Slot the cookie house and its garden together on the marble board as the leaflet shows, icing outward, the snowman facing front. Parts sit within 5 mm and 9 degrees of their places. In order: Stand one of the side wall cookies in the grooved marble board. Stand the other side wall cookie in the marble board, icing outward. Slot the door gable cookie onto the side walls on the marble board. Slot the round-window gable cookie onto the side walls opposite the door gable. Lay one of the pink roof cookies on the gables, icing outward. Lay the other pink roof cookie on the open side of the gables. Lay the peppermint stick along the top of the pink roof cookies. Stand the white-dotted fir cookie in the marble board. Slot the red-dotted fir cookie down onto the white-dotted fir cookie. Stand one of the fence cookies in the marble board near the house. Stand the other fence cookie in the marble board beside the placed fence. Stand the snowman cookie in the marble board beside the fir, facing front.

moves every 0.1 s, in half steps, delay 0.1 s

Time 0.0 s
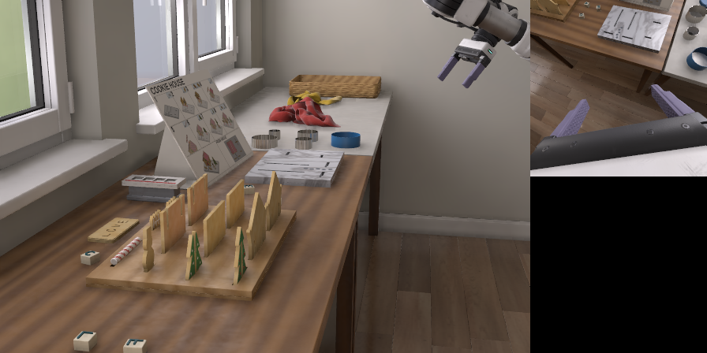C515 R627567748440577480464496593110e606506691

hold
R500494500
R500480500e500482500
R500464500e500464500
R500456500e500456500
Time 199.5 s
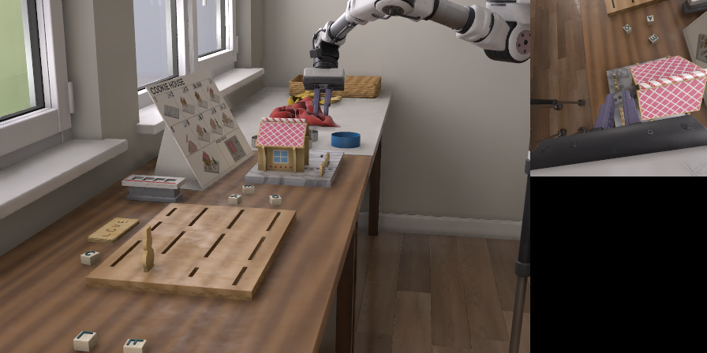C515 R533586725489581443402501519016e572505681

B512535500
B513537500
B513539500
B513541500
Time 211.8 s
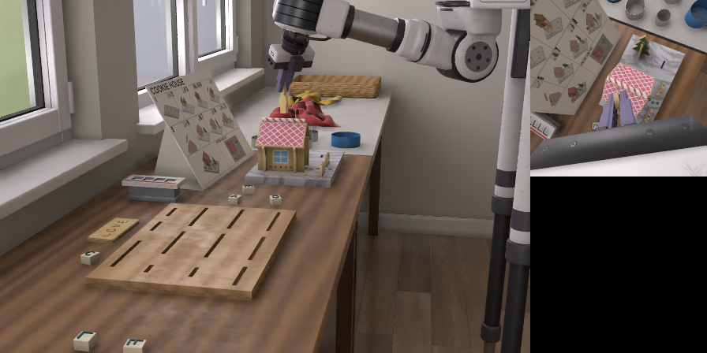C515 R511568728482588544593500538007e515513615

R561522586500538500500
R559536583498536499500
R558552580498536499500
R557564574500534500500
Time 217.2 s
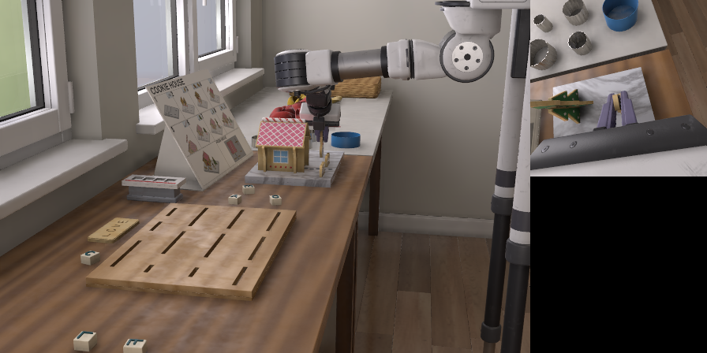C515 R538611766511581558598501481010e515546645

R500500500500500500506
hold
hold
hold
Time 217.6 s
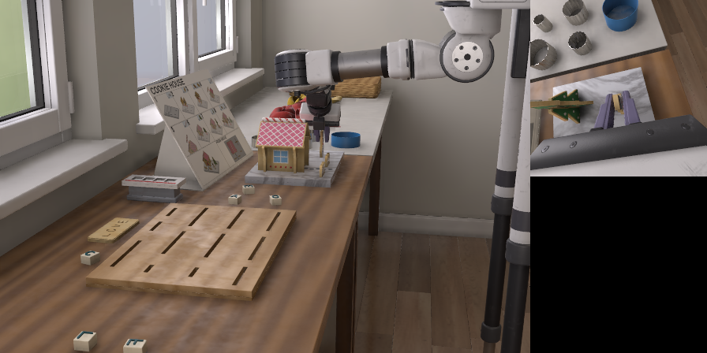C515 R538611766511581558598501481016e515546645

R500498500
R498494499
R499490497500500500540
R500478493500500500540
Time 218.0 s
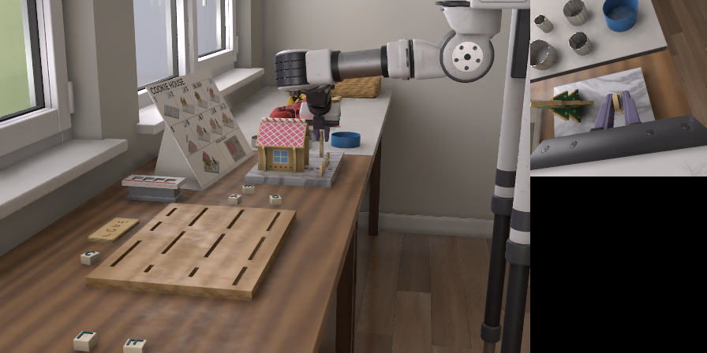C515 R538610765511581558598501481016e515546644

R499466490500500500540
R501450484500500500540
R503436481500500500540
R511428479500500500534
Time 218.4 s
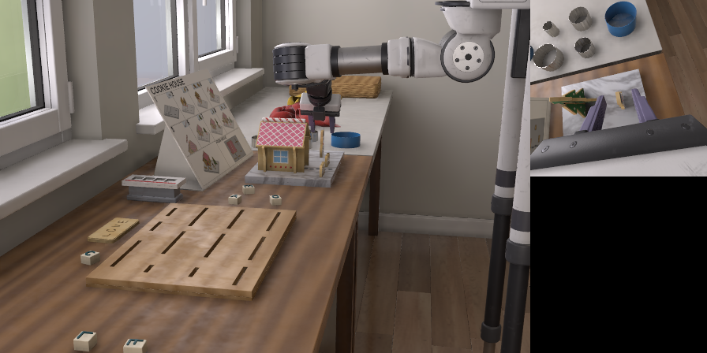C515 R538600762511581558598501481056e513540641

R518422479
R528420478
R535418479
R533426481
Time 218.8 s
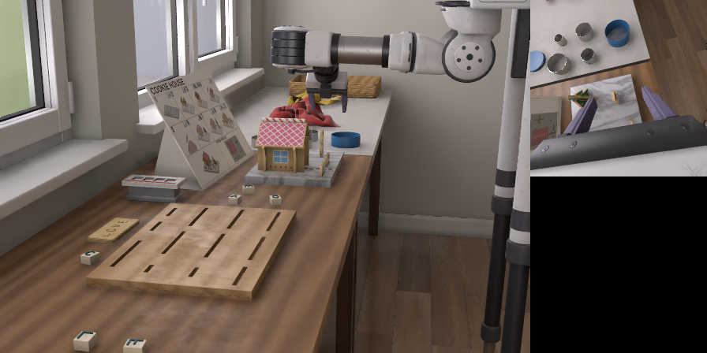C515 R544583757511581558598501481080e513530637

R529438485
R521458490
R513474494
R507488497
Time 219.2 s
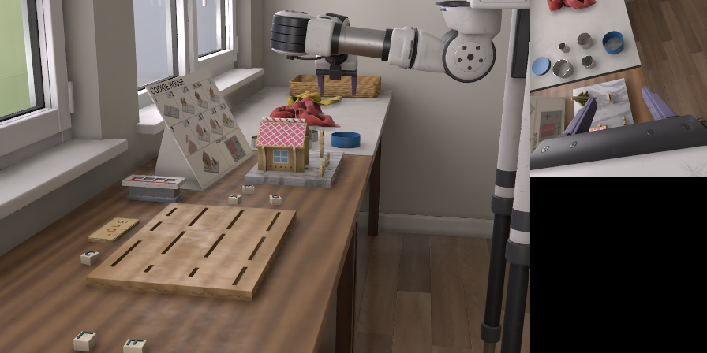C515 R549573755511581558598501481080e513524636

hold
R500500500
hold
hold
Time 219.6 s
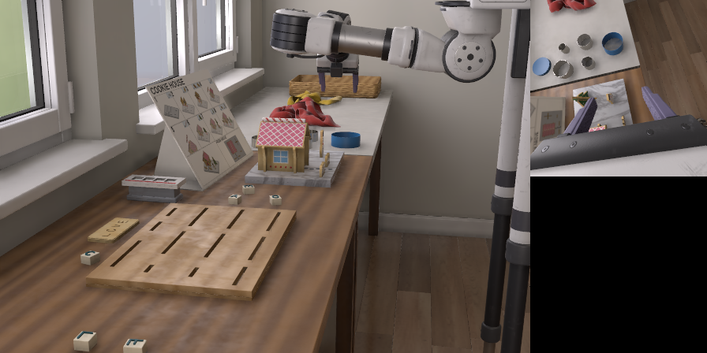C515 R549572755511581558598501481080e513524636

hold
hold
hold
hold
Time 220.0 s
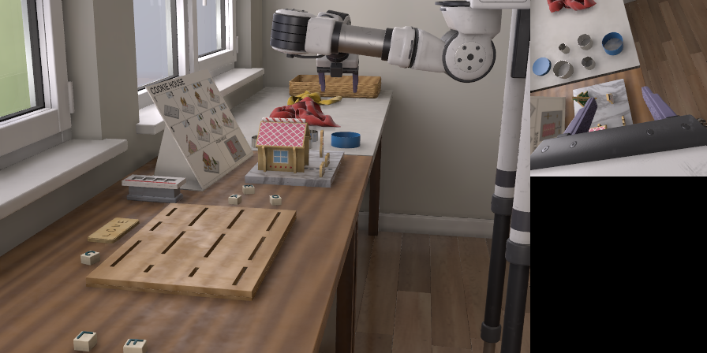C515 R549573755511581558598501481080e513524636

hold
hold
hold
hold
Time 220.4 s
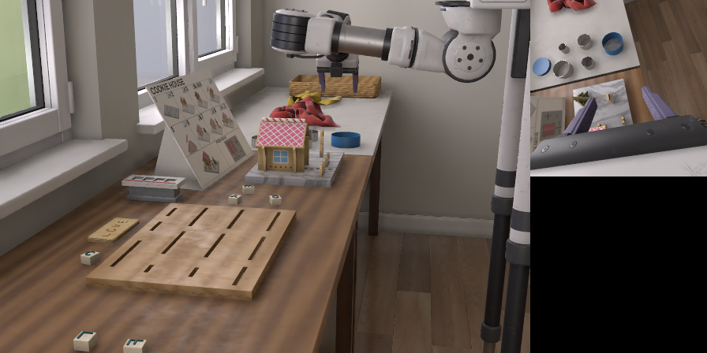C515 R549573755511581558598501481080e513524636

done
